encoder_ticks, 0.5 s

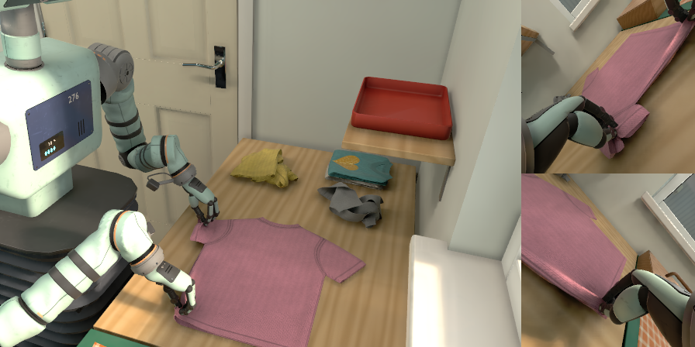R joints 23 28 -42 126 38 -113 92, 400 -110 30, 0 0 -100, 100 0 0, 0, tips 12 37 102, 14 49 105, 3 47 104. L joints 0 19 -29 140 28 -112 70, 335 152 42, 0 0 -100, -100 0 0, 0, tips 12 -39 102, 19 -46 105, 4 -45 104. Torso joints 227. Base. Camera 728 -653 723, -25 82 -52, 95 31 2
2305,2368,1568,3479,2477,759,3091,0,12,37,102,14,49,105,3,47,104,2045,2262,1716,3639,2367,771,2839,0,12,-39,102,19,-46,105,4,-45,104,227,0,0,2048

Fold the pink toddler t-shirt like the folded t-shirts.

2316,2357,1593,3471,2521,732,3086,0,16,59,91,17,30,96,4,39,100,2078,2205,1758,3639,2434,673,2832,0,16,-62,89,16,-27,96,4,-37,100,227,0,0,2048
